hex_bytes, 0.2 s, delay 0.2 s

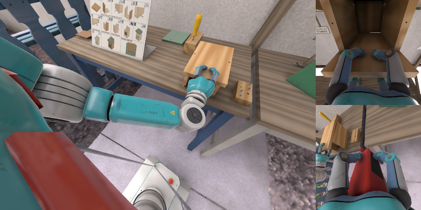R 443 205 -14, 7 56 82, 12 81 -57, 34, tips 0 -24 122, 22 0 122, 0 23 122, -25 0 122. L 179 247 321, 46 -5 89, -62 70 36, 18, tips 0 18 122, 18 0 123, 0 -14 122, -13 0 123. Base. Head 35 55. Camera 1227, 0 82 57, 100 0 0

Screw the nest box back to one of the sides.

800800800800800800D87800800800800800800800800800800800800800800800800800800BDE80085B80A85580080480078C805786800805800800800800800
